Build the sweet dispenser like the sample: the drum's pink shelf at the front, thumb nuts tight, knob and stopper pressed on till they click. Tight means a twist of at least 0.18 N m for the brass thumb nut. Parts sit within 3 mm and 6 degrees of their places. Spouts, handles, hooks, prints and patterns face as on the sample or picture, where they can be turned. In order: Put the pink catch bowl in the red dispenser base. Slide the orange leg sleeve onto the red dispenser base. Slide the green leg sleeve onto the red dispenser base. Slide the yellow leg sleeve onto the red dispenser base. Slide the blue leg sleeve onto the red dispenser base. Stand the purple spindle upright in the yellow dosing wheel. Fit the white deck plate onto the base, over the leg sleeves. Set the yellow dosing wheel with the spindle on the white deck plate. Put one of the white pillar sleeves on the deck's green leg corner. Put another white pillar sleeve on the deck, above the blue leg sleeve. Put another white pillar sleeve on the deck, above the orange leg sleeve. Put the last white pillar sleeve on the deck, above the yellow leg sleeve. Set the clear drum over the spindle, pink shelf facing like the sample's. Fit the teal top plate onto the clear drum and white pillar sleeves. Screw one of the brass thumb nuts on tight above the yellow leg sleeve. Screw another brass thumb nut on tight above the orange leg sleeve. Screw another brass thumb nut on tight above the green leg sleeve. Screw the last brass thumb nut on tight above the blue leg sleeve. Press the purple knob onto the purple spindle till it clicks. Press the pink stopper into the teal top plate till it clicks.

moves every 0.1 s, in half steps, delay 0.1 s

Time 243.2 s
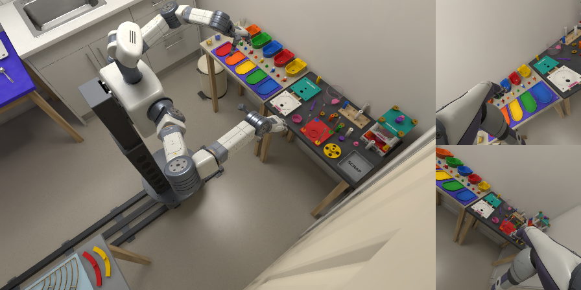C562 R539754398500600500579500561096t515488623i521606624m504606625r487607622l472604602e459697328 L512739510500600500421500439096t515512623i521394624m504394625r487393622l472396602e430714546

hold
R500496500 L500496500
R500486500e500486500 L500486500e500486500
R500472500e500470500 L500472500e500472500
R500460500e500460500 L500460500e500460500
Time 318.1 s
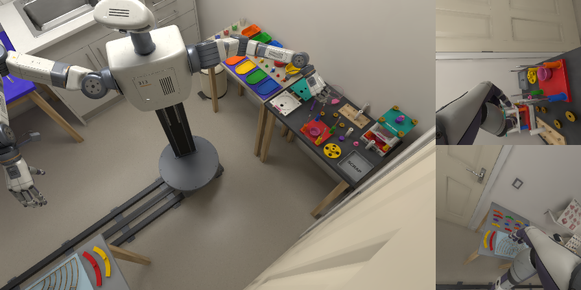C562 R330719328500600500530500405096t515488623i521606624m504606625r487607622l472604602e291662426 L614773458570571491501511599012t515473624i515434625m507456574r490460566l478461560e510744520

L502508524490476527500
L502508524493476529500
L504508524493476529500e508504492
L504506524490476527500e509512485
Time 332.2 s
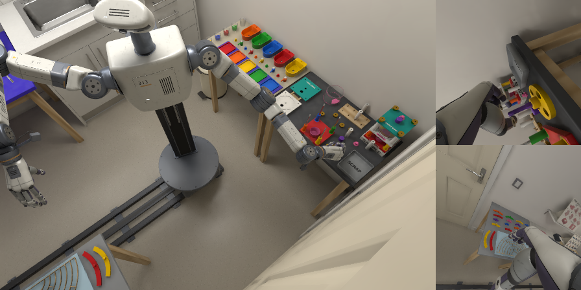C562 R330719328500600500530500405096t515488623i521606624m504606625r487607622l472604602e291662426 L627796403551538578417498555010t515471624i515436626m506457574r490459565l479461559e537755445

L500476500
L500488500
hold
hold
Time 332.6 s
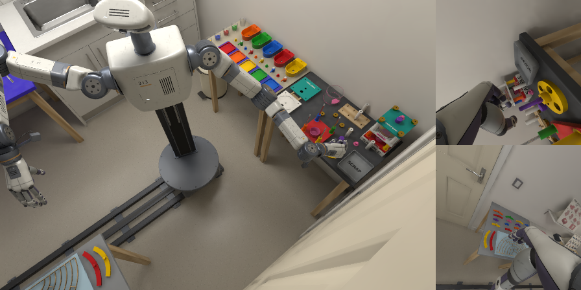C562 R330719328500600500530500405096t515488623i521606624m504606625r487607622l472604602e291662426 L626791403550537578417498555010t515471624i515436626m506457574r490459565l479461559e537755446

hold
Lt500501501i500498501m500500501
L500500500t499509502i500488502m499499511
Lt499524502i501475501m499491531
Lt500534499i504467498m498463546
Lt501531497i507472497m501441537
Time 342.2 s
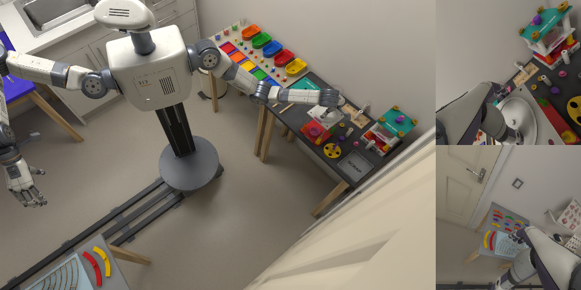C562 R330719328500600500530500405096t515488623i521606624m504606625r487607622l472604602e291662426 L618775438492599511420500440077t516500625i523408625m506408625r490458556l478458551e535759456

hold
L500500500500502500500
L500504498
L498506499
L498510500
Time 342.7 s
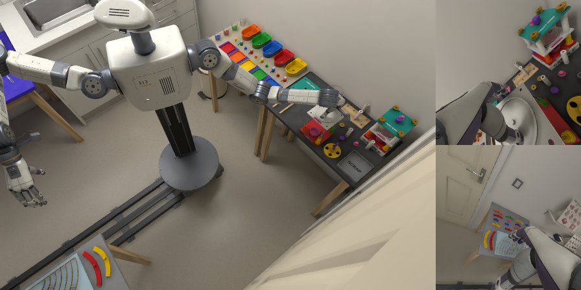C562 R330719328500600500530500405096t515488623i521606624m504606625r487607622l472604602e291662426 L618776438492599511419500441077t516500625i523408625m506408625r490458556l478458551e534759456

L500510500
L500510500
L500510500
L500510500
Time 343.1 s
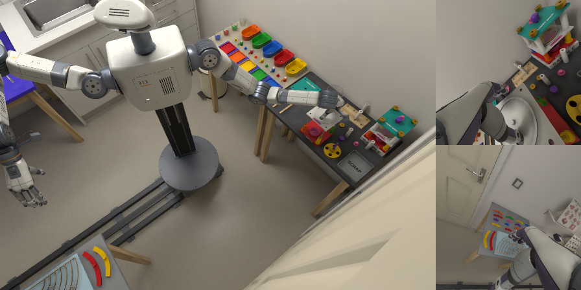C562 R330719328500600500530500405096t515488623i521606624m504606625r487607622l472604602e291662426 L618779438492599511419500441077t516500625i523408625m506408625r490458556l478458551e533760456

L500510500
L500512500
L500510500
L500508500
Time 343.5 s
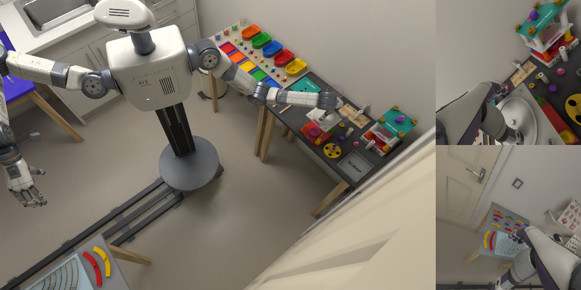C562 R330719328500600500530500405096t515488623i521606624m504606625r487607622l472604602e291662426 L618781438492599511420500441077t516500625i523408625m506408625r490458556l478458551e533760456

hold
L500502500
hold
Lt499486501r500499500
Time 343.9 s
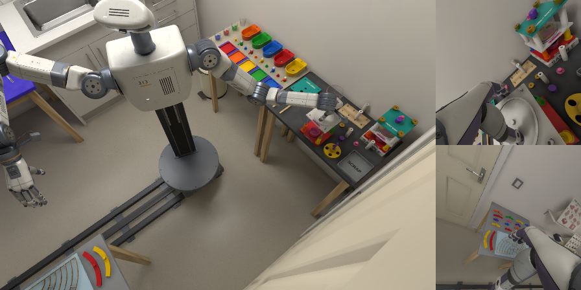C562 R330719328500600500530500405096t515488623i521606624m504606625r487607622l472604602e291662426 L618782438492599511420500441077t516500625i523408625m506408625r490458556l478458551e533761456

hold
L498494500498500499500
L499490502495500495500
L499490502492500494500
L497494503492500494500
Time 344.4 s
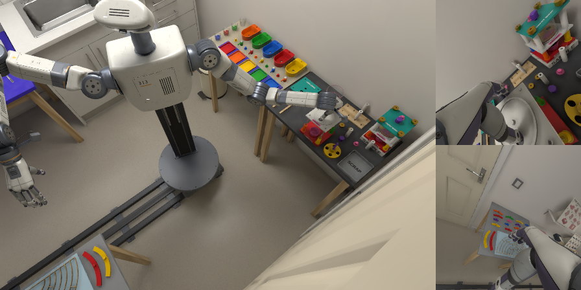C562 R330719328500600500530500405096t515488623i521606624m504606625r487607622l472604602e291662426 L618780438494599509420500440077t515501625i523408625m506408625r490457556l478458551e531761457

L498500500
L500506500498500499500
L500508500
L500508500
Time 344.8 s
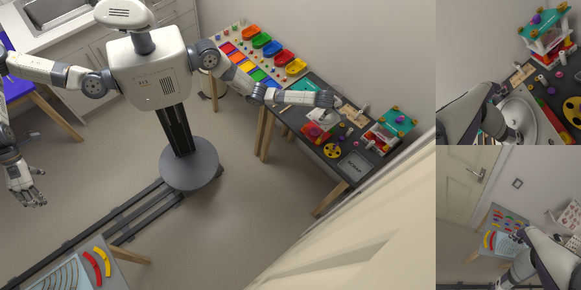C562 R330719328500600500530500405096t515488623i521606624m504606625r487607622l472604602e291662426 L618781438497600505420501440077t516500625i523408625m506408625r490457556l478458551e530763457

hold
hold
hold
L498508500
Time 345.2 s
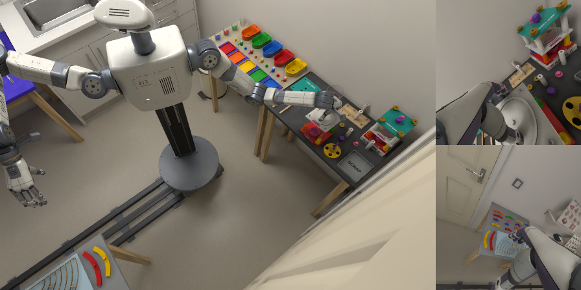C562 R330719328500600500530500405096t515488623i521606624m504606625r487607622l472604602e291662426 L618782438497600505420501440077t515500625i523408625m506408625r490457556l478458551e530763457

L498522500
L500540500
L500554500
L498558500
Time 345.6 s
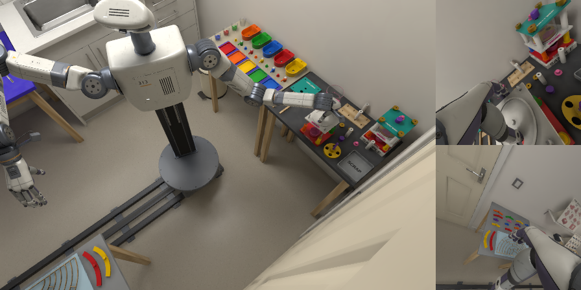C562 R330719328500600500530500405096t515488623i521606624m504606625r487607622l472604602e291662426 L617788438497600505420500440077t515500625i523408625m506408625r490457556l478458551e528765457

L498554500
L498544500
L498530500
L500520502t500493501i500504501m500503500
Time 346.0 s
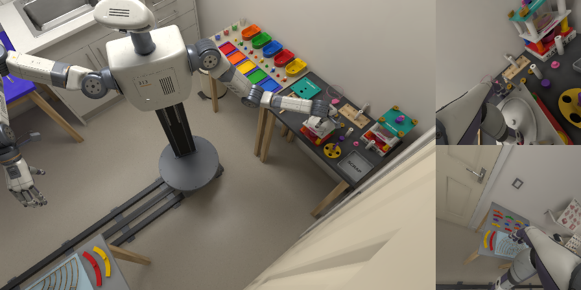C562 R330719328500600500530500405096t515488623i521606624m504606625r487607622l472604602e291662426 L617799438497600505420500440077t516500625i523408625m506408625r490457556l478458551e525767457

L500510502t500501500i500501500m500501500
Lt500502500i500498500m500498500
L500502500498500500500t500503500i500496500m500496500
Li500497500
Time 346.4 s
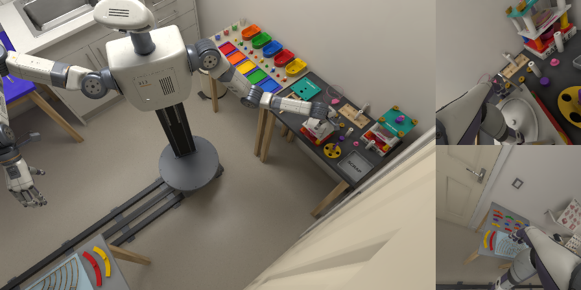C562 R330719328500600500530500405096t515488623i521606624m504606625r487607622l472604602e291662426 L617801438497600506420501440081t516503625i523406625m506406625r490457556l478458551e525767457

Lt500501500
Lt500498500
L500490502
L499470502
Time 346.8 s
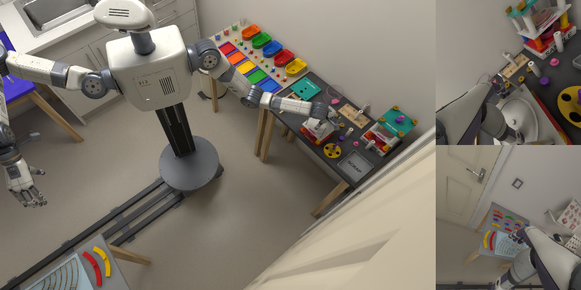C562 R330719328500600500530500405096t515488623i521606624m504606625r487607622l472604602e291662426 L617800438497600505420500440083t516503625i523404625m506404625r490457556l478458551e525767457

L500444502t499491500i500512500m500512500r500503510l501503509
L500422500t499490500
L501408496498504500500t499491500i500511500m500512500
L503400487498508500500t500491500i500512500m500512500
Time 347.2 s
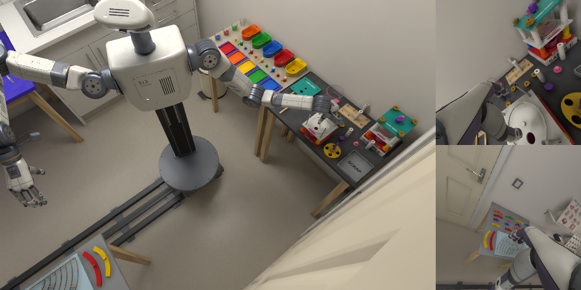C562 R330719328500600500530500405096t515488623i521606624m504606625r487607622l472604602e291662426 L617782437497600504419500442060t515492625i523417625m506417626r490460566l479461559e528764457

L512418464498512499500t500491500i500510500m500510500
L521454429498518499500t500492500i500505500m500506500
L528482406498520499500t500502500e529470458
L532496397496522499500t500497499i500504499m500504499r500500499l500500499
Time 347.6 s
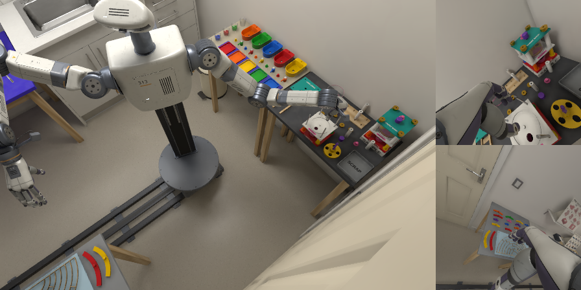C562 R330719328500600500530500405096t515488623i521606624m504606625r487607622l472604602e291662426 L622772421498600503412500453046t515486625i523425626m506425626r490460566l479461560e535758450

L531516403496520499500t500496500i500502500m500501500r501500500l501500500
L525542418495520497500t500495500
L516570442495518497500t500497500i500501500m500501500
L507596469496512499500i500499500m500499500r500500501
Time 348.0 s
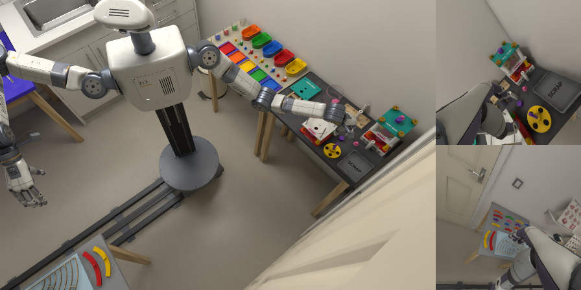C562 R330719328500600500530500405096t515488623i521606624m504606625r487607622l472604602e291662426 L627781406499600501406500465040t515481625i523427625m506427625r491460566l479461559e536755442

L502602491498508499500i500499500
L500594498498506499500m500499500
L500572500498504499500
L500550500
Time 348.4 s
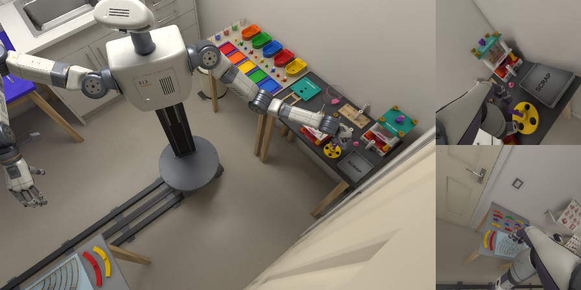C562 R330719328500600500530500405096t515488623i521606624m504606625r487607622l472604602e291662426 L627800405500600499405499469039t515481625i523426625m506426625r491460566l479461560e533758442

L498528500500502498500
L498512500
hold
hold
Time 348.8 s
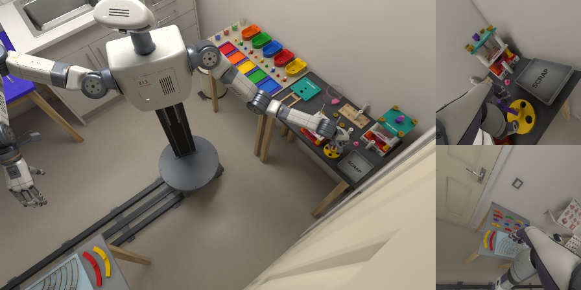C562 R330719328500600500530500405096t515488623i521606624m504606625r487607622l472604602e291662426 L627804405500600499405500470039t515481625i523426625m506426625r491460566l479461560e532759443

L500514500
L502528500
L500534500500500502500
L500532500t500494500i500505500m500505500
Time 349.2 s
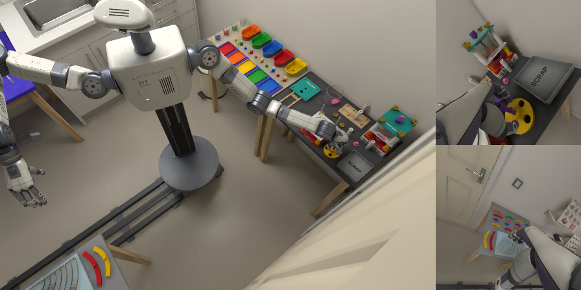C562 R330719328500600500530500405096t515488623i521606624m504606625r487607622l472604602e291662426 L627809405499600499405499470039t515480625i523426625m506426625r491460566l479461560e532759442

L500524500
L500514500i500505500m500505500
L500506500t500495500i500505500m500505500
Lt500495500i500505500m500505500
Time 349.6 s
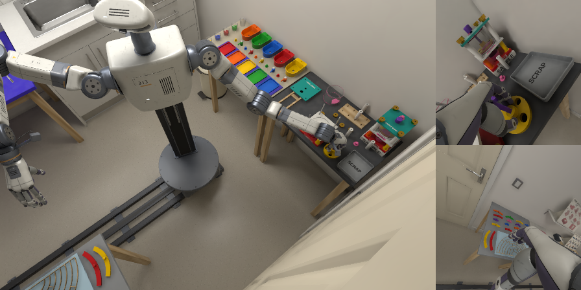C562 R330719328500600500530500405096t515488623i521606624m504606625r487607622l472604602e291662426 L627812405500600499405499470027t515474625i523432625m506432625r491460566l479461560e532759442

L500502500t500495500i500505500m500505500
Lt500495500i500505500m500505500
Lt500497499i500501499m500502499
Lt501491497i500504499m500504498r499500498l500500499
L500498500t501484495i499506498m500506497r500500497l500500497
